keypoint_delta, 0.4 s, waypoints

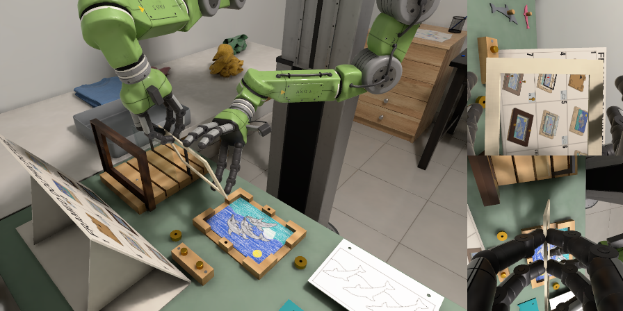R -138 368 604, 24 95 21, 72 -32 62, 0, tips 18 -5 146, 18 7 146, -18 6 146, -18 -6 145. L -49 422 553, -41 34 -84, -30 -93 -23, 126, tips 19 78 144, 18 -76 145, -18 -76 145, -18 77 145. Base. Camera 610, 0 58 82, 100 0 0

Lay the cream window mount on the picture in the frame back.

R500500500t500528482i500461472m500462472r500537474 L497501499501502499501501501t500495502i500500500m500501500r500499500
